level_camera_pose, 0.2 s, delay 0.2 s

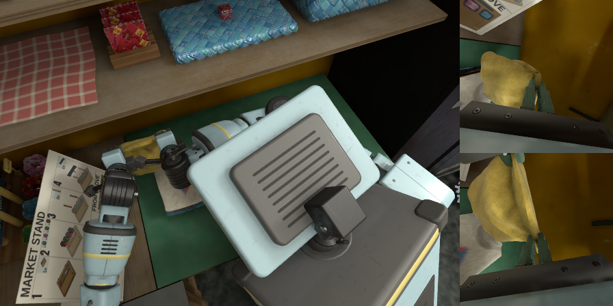R -235 715 494, -40 45 80, -16 -89 42, 8. L -358 717 444, -31 47 83, -16 -88 44, 7. Base. Camera 980, -3 86 52, 100 4 0
R441679373460545580484411542008 L411679361469547583484412544007 B500500500

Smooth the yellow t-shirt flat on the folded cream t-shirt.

R444674382458531585488405529006 L413675369466532588489405530007
